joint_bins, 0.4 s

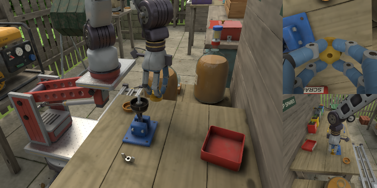R joints 40 18 118 0 44 -117, 660 -292 105, 0 -1 -100, 21 98 -1, 6, tips 19 -11 145, 18 12 145, -18 11 145, -18 -12 146. Torso joints 327. Base. Camera 804 -867 452, -28 81 -52, 95 30 -5

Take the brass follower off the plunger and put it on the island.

123 149 140 128 95 133 0 128 128 128 128 128 128 128 128 128 128 128 128 128 128 128 128
